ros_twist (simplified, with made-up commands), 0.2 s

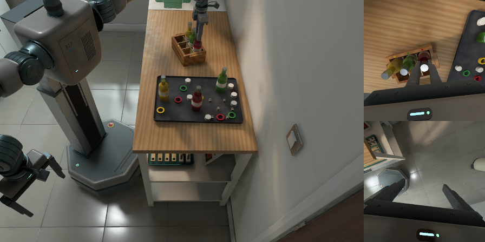R 415 -550 1151, 0 0 -100, 0 -100 0, 128. L 441 598 1027, 0 0 -100, 68 -73 0, 24. Base. Camera 903 -629 1941, -24 54 -80, 89 45 4

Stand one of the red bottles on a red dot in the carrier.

right_twist: {linear: {x: 0.000, y: 0.000, z: 0.000}, angular: {x: 0.00, y: 0.00, z: 0.00}}
right_gripper: {position: 0.128}
left_twist: {linear: {x: -0.001, y: -0.001, z: -0.005}, angular: {x: 0.00, y: 0.00, z: 0.00}}
left_gripper: {position: 0.000}
cmd_vel: {linear: {x: 0.000, y: 0.000}, angular: {z: 0.00}}
